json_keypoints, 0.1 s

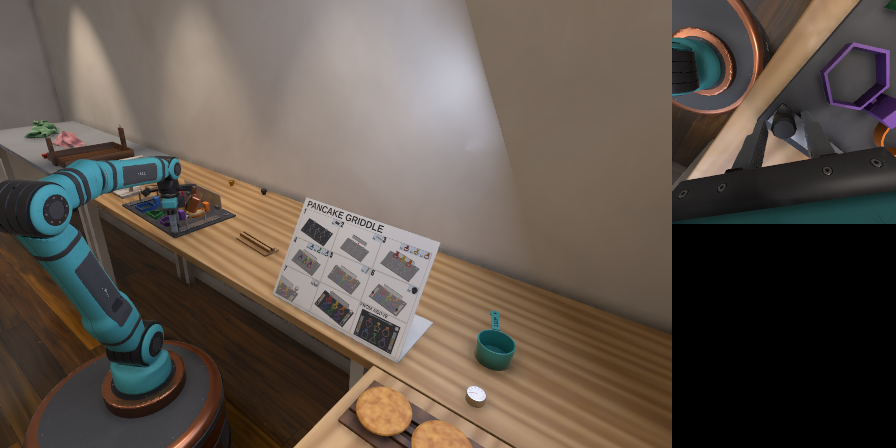R 359 162 35, 0 0 -100, 66 75 0, 43. Base. Camera -375 -1085 695, 74 52 -43, 58 -81 3
{"arm": {"points": [359.1, 162.5, 155.2, 338.4, 138.4, 35.2, 380.1, 186.2, 35.2]}, "base": [0.0, 0.0, 0.000]}

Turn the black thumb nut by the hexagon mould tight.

{"arm": {"points": [359.0, 161.8, 155.4, 355.6, 130.2, 35.4, 362.9, 193.2, 35.4]}, "base": [0.0, 0.1, 0.000]}
